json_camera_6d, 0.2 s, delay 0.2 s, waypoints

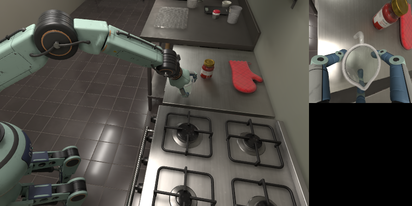R 150 -82 900, 43 25 87, 79 37 -49, 65, tips 0 -44 146, 33 19 146, -33 20 146. Camera 1401, 0 -68 -74
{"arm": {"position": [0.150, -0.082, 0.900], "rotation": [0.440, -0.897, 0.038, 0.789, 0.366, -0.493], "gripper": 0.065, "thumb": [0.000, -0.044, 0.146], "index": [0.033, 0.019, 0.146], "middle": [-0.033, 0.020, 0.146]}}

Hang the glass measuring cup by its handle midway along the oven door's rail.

{"arm": {"position": [0.147, -0.101, 0.880], "rotation": [0.448, -0.893, 0.029, 0.779, 0.375, -0.502], "gripper": 0.050, "thumb": [0.000, -0.014, 0.137], "index": [0.002, 0.000, 0.132], "middle": [0.001, -0.001, 0.129]}}
